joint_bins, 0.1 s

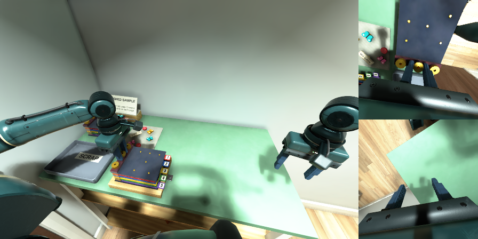R joints 100 55 -102 110 94 -84 64, 434 -240 938, 1 0 -100, 16 99 0, 68. L joints 50 73 -51 124 81 -96 141, 357 317 906, -1 0 -100, -100 -8 1, 24. Torso joints 368. Base. Camera 112 24 1310, 76 22 -61, 28 -96 0

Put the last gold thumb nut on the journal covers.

128 128 128 128 128 128 128 157 128 128 127 129 127 128 84 47 128 128 128 128
